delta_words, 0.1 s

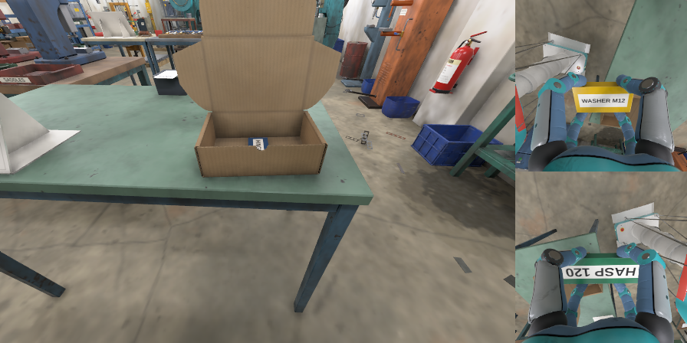R 240 -60 213, 0 100 -1, -87 0 -50, 60, tips 0 -36 123, 37 0 123, 0 37 123, -39 0 123. L -247 -58 210, -1 100 0, -87 -1 49, 62, tips 0 37 123, 36 0 123, 0 -39 123, -38 0 123. Base. Head 0 40. Camera 268, 0 64 76, 100 0 0

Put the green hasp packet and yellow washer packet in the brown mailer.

R up 1 near 2 tipaway 0 close 15t500513497i480503495m500480494r520503495 L up 1 near 2 tipaway 0 close 15t500488497i484498496m494521494r521498494 B509498516
